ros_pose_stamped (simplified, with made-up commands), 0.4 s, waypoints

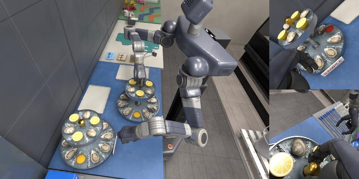R 286 42 240, 0 0 -100, -6 100 0, 24, tips 14 25 125, 24 64 125, 6 66 126, -10 43 56, -22 42 51. L 394 389 187, 0 0 -100, -94 34 0, 43, tips 14 -18 124, 24 -76 125, 6 -76 126, -10 -40 66, -21 -39 59. Base. Camera 442 713 910, -12 -67 -73, -99 10 6
right_pose: {position: {x: 0.2865, y: 0.0415, z: 0.2404}, orientation: {x: -0.028, y: 1.000, z: 0.000, w: 0.000}}
right_gripper: {position: 0.0245}
right_thumb: {thumb_x: 0.0140, thumb_y: 0.0254, thumb_z: 0.1246}
right_index: {index_x: 0.0241, index_y: 0.0642, index_z: 0.1253}
right_middle: {middle_x: 0.0059, middle_y: 0.0655, middle_z: 0.1256}
right_ring: {ring_x: -0.0102, ring_y: 0.0427, ring_z: 0.0562}
right_little: {little_x: -0.0218, little_y: 0.0417, little_z: 0.0511}
left_pose: {position: {x: 0.3936, y: 0.3895, z: 0.1867}, orientation: {x: -0.574, y: 0.819, z: 0.000, w: 0.001}}
left_gripper: {position: 0.0433}
left_thumb: {thumb_x: 0.0145, thumb_y: -0.0179, thumb_z: 0.1243}
left_index: {index_x: 0.0235, index_y: -0.0762, index_z: 0.1254}
left_middle: {middle_x: 0.0062, middle_y: -0.0761, middle_z: 0.1257}
left_ring: {ring_x: -0.0100, ring_y: -0.0404, ring_z: 0.0661}
left_little: {little_x: -0.0211, little_y: -0.0390, little_z: 0.0593}
base: {forward: 0.0000, left: 0.0000, turn_left: 0.000}

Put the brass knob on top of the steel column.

right_pose: {position: {x: 0.2882, y: 0.0393, z: 0.2464}, orientation: {x: -0.032, y: 0.999, z: 0.000, w: 0.001}}
right_gripper: {position: 0.0406}
right_thumb: {thumb_x: 0.0145, thumb_y: 0.0182, thumb_z: 0.1246}
right_index: {index_x: 0.0240, index_y: 0.0738, index_z: 0.1253}
right_middle: {middle_x: 0.0059, middle_y: 0.0746, middle_z: 0.1256}
right_ring: {ring_x: -0.0102, ring_y: 0.0417, ring_z: 0.0593}
right_little: {little_x: -0.0218, little_y: 0.0412, little_z: 0.0531}
left_pose: {position: {x: 0.3931, y: 0.3898, z: 0.1860}, orientation: {x: -0.572, y: 0.820, z: -0.003, w: 0.001}}
left_gripper: {position: 0.0428}
left_thumb: {thumb_x: 0.0146, thumb_y: -0.0186, thumb_z: 0.1243}
left_index: {index_x: 0.0244, index_y: -0.0758, index_z: 0.1255}
left_middle: {middle_x: 0.0062, middle_y: -0.0750, middle_z: 0.1256}
left_ring: {ring_x: -0.0101, ring_y: -0.0403, ring_z: 0.0652}
left_little: {little_x: -0.0212, little_y: -0.0391, little_z: 0.0594}
